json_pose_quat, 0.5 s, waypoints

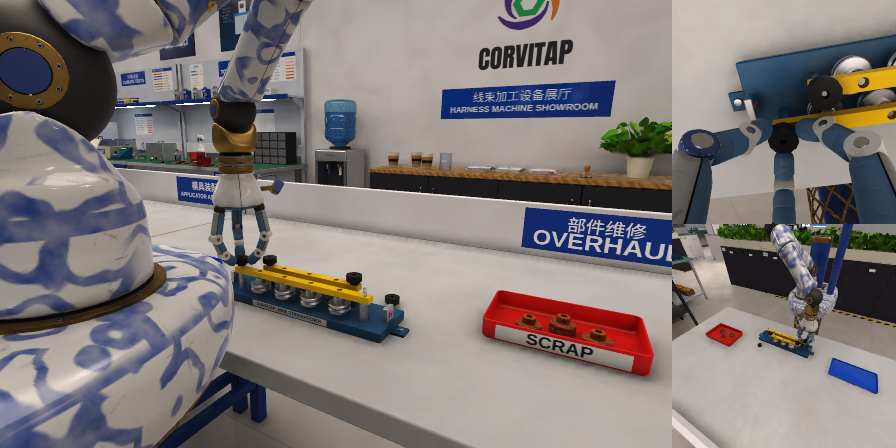R 406 138 897, 0 0 -100, -64 -77 0, 23, tips 0 -20 147, 17 10 147, -17 10 146. Base. Camera -94 -361 1111, 84 50 -22, 52 -86 0
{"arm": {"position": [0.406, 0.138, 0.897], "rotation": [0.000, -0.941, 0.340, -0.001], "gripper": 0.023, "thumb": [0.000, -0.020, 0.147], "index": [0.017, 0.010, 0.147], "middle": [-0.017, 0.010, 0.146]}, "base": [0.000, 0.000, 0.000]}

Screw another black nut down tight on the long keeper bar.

{"arm": {"position": [0.406, 0.138, 0.896], "rotation": [0.000, -0.771, 0.636, -0.001], "gripper": 0.004, "thumb": [0.000, -0.006, 0.141], "index": [-0.001, 0.000, 0.138], "middle": [-0.001, 0.000, 0.138]}}
